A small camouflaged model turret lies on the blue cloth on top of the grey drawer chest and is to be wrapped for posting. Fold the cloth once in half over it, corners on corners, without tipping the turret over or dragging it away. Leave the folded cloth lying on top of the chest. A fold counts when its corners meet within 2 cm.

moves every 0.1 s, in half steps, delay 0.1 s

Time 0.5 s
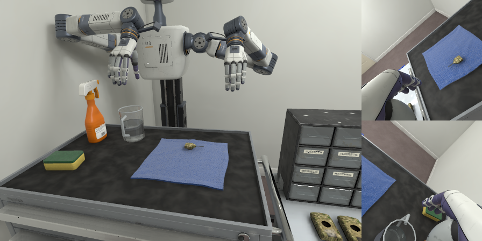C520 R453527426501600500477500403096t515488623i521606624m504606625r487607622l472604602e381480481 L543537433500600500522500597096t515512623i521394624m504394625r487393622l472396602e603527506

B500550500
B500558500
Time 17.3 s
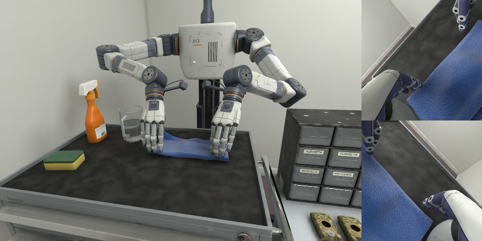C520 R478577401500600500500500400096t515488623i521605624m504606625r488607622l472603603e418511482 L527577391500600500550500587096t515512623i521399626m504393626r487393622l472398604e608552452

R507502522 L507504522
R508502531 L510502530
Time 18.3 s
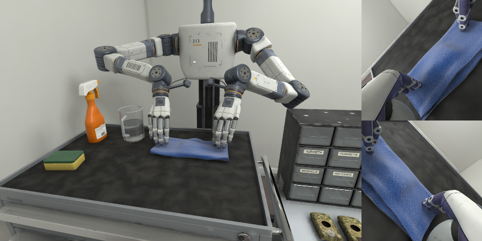C520 R482577418500600500500500400096t515488623i521605624m504606625r488607622l472604602e413512487 L531577408500600500550500587096t515512623i521399626m504393626r487393622l472398604e617556459

R506452525 L506452525
R504428517 L504428517
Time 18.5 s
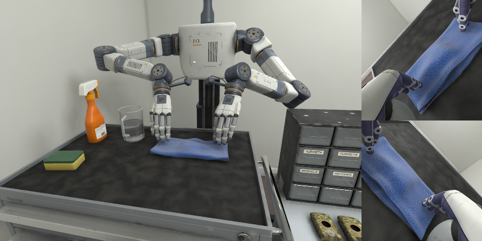C520 R483576420500600500500500400096t515488623i521605624m504606625r488607622l472604602e412511488 L532576410500600500550500587096t515512623i521399626m504393626r487393622l472398604e618556459

R504408509 L502408511
R503398505e494442502 L500398507
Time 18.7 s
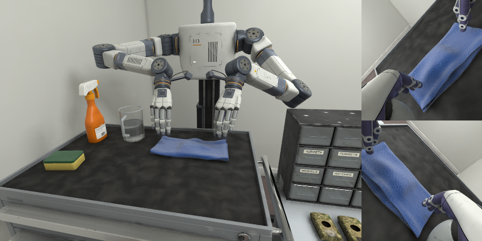C520 R483569422500600500500500400096t515488623i521605624m504606625r488607622l472604602e411508489 L533569412500600500550500587096t515512623i521399626m504393626r487393622l472398604e618554457

R502406503 L499406503
R498430501 L500430500
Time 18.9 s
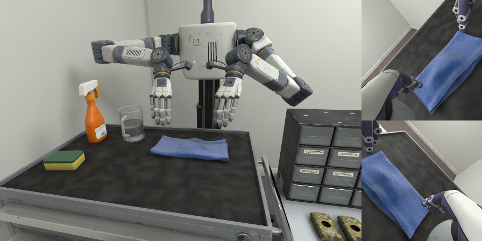C520 R483560423500600500500500400096t515488623i521605624m504606625r488607622l472604602e410503489 L533559413500600500550500587096t515512623i521399626m504393626r487393622l472398604e616551453

R500458500 L500458500
R500482500 L500482500
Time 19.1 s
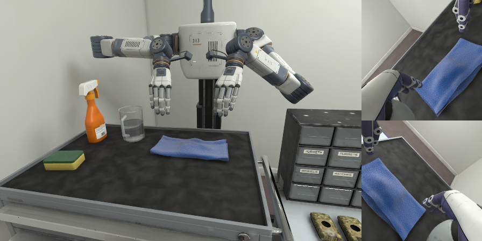C520 R483552423500600500500500400096t515488623i521605624m504606625r488607622l472604602e410499489 L533552413500600500550500587096t515512623i521399626m504393626r487393622l472398604e614547450

hold
hold
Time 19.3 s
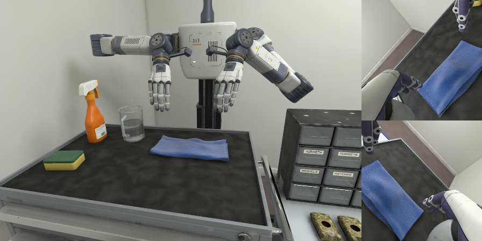C520 R483550423500600500500500400096t515488623i521605624m504606625r488607622l472604602e410498489 L533549413500600500550500587096t515512623i521399626m504393626r487393622l472398604e613546449

L500500500
hold
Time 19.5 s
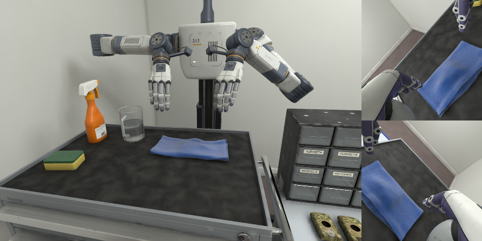C520 R483549423500600500500500400096t515488623i521605624m504606625r488607622l472604602e410498489 L533549413500600500550500587096t515512623i521399626m504393626r487393622l472398604e613546449

hold
hold
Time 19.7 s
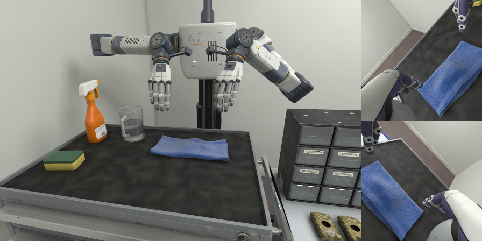C520 R483549423500600500500500400096t515488623i521605624m504606625r488607622l472604602e410498489 L533549413500600500550500587096t515512623i521399626m504393626r487393622l472398604e613546449

hold
hold
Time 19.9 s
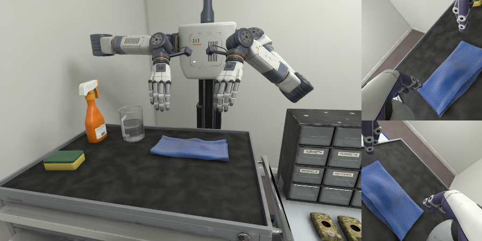C520 R483549423500600500500500400096t515488623i521605624m504606625r488607622l472604602e410498489 L533549413500600500550500587096t515512623i521399626m504393626r487393622l472398604e613546449

hold
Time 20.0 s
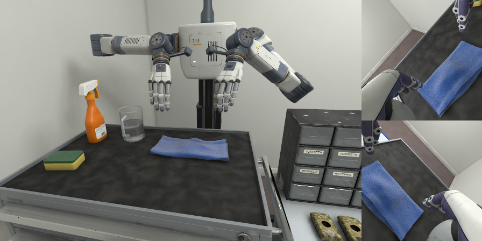C520 R483550423500600500500500400096t515488623i521605624m504606625r488607622l472604602e410498489 L533549413500600500550500587096t515512623i521399626m504393626r487393622l472398604e613546449

hold
hold
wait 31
done
